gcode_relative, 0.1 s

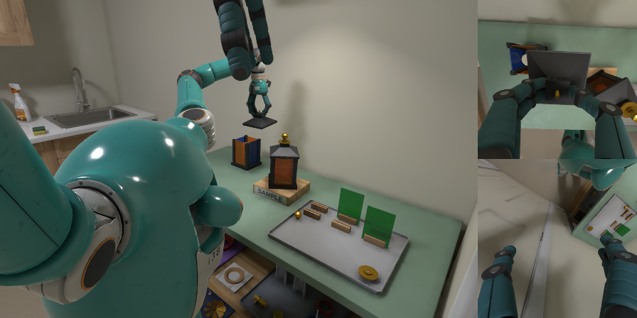R 237 -177 550, 25 0 -97, 0 100 0, 126, tips 0 -75 146, 12 74 147, -12 74 147. L 170 708 286, 5 7 -100, 82 -57 0, 29, tips 0 23 145, 12 -23 146, -12 -23 146. Base. Camera 275 -481 561, -15 91 -38, 99 16 0

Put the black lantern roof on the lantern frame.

T2 G91 G1 X-13.4 Y12.5 Z-15.7 A-0.9 B0.5 C0.0 S14.3
